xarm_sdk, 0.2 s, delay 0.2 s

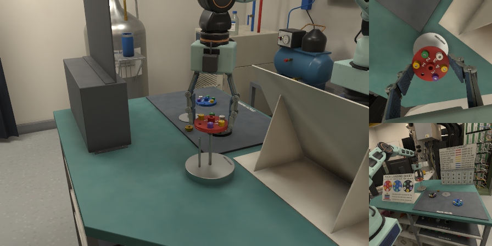R 698 59 156, 0 -1 -100, -75 66 -1, 83. Base. Camera 1080 687 470, -40 -82 -41, -90 44 0
arm.set_servo_cartesian([697.7, 59.0, 155.5, -179.6, -0.4, -131.4])
arm.set_gripper_position(510)
base.move(0.0, 0.0, 0.0)

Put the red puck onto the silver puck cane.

arm.set_servo_cartesian([696.6, 58.5, 149.2, -179.6, -0.3, -131.4])
arm.set_gripper_position(451)
base.move(0.0, -0.3, 0.0)
